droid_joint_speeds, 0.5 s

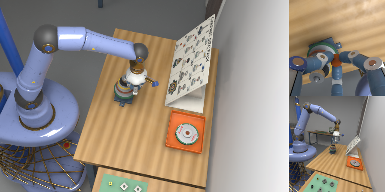R joints -32 17 -13 99 4 65 159, 469 162 195, 1 0 -100, -78 -63 0, 12, tips 0 -15 146, 11 6 146, -13 8 146. Torso joints 527. Base. Camera 559 -595 1402, -3 52 -86, 98 19 8

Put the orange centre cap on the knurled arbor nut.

[-0.29, -0.08, 0.12, 0.11, -0.05, -0.04, 0.42, 1.00, 0.000, 0.000, 0.000, 0.000, 0.000, 0.000, 0.000, 0.000, 0.000, 0.000, 0.000, 0.000, 0.000]
